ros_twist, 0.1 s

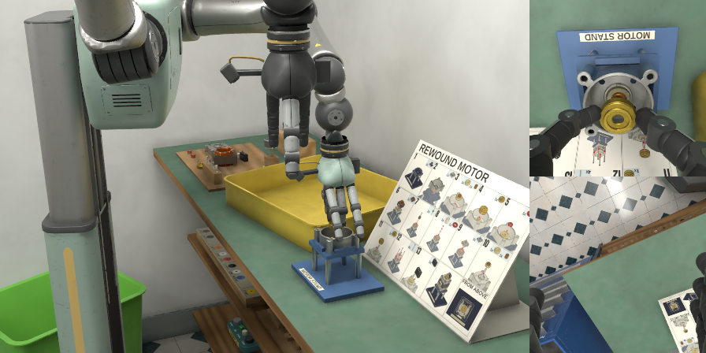R 362 -560 1227, 0 0 -100, 0 100 0, 126, tips 0 -75 145, 23 74 147, 0 74 147, -23 74 147. L 469 -143 944, 1 0 -100, -23 97 0, 28, tips 0 24 145, 23 -90 139, 0 -22 147, -23 -90 139. Base. Camera 329 -1548 1528, 0 95 -32, 100 0 -3

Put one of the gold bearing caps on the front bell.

right_twist: {linear: {x: 0.000, y: 0.000, z: 0.000}, angular: {x: 0.00, y: 0.00, z: 0.00}}
right_gripper: {position: 0.126}
right_thumb: {thumb_x: 0.000, thumb_y: 0.000, thumb_z: 0.000}
right_index: {index_x: 0.000, index_y: 0.000, index_z: 0.000}
right_middle: {middle_x: 0.000, middle_y: 0.000, middle_z: 0.000}
right_ring: {ring_x: 0.000, ring_y: 0.000, ring_z: 0.000}
left_twist: {linear: {x: -0.005, y: -0.005, z: -0.048}, angular: {x: 0.00, y: -0.09, z: 0.00}}
left_gripper: {position: 0.013}
left_thumb: {thumb_x: 0.000, thumb_y: 0.000, thumb_z: 0.000}
left_index: {index_x: 0.000, index_y: 0.000, index_z: 0.000}
left_middle: {middle_x: 0.000, middle_y: 0.000, middle_z: 0.000}
left_ring: {ring_x: 0.000, ring_y: 0.000, ring_z: 0.000}
cmd_vel: {linear: {x: 0.000, y: 0.000}, angular: {z: 0.00}}
